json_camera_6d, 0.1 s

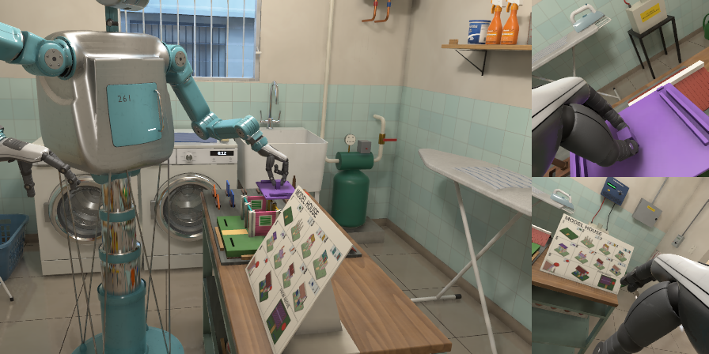R -478 23 1030, 30 84 46, 95 -21 -25, 96, tips 15 -12 123, 21 106 124, 4 106 125. L 43 18 1632, 3 100 3, -98 3 -21, 4, tips 15 -33 124, 16 -59 125, 7 -44 63. Base. Camera 1450, 4 -96 -27
{"right": {"position": [-0.478, 0.023, 1.030], "rotation": [0.112, -0.507, 0.854, 0.947, -0.205, -0.246], "gripper": 0.096, "thumb": [0.015, -0.012, 0.123], "index": [0.021, 0.106, 0.124], "middle": [0.004, 0.106, 0.125]}, "left": {"position": [0.043, 0.018, 1.632], "rotation": [0.209, 0.020, -0.978, -0.978, 0.030, -0.209], "gripper": 0.004, "thumb": [0.015, -0.033, 0.124], "index": [0.016, -0.059, 0.125], "middle": [0.007, -0.044, 0.063]}, "base": [0.000, 0.000, 0.000]}

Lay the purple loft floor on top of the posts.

{"right": {"position": [-0.478, 0.022, 1.030], "rotation": [0.112, -0.508, 0.854, 0.947, -0.206, -0.246], "gripper": 0.096, "thumb": [0.015, -0.012, 0.123], "index": [0.021, 0.106, 0.124], "middle": [0.004, 0.106, 0.125]}, "left": {"position": [0.007, 0.025, 1.598], "rotation": [0.208, 0.019, -0.978, -0.978, 0.025, -0.208], "gripper": 0.000, "thumb": [0.016, -0.043, 0.121], "index": [0.017, -0.049, 0.122], "middle": [0.006, -0.044, 0.063]}, "base": [0.000, 0.000, 0.000]}
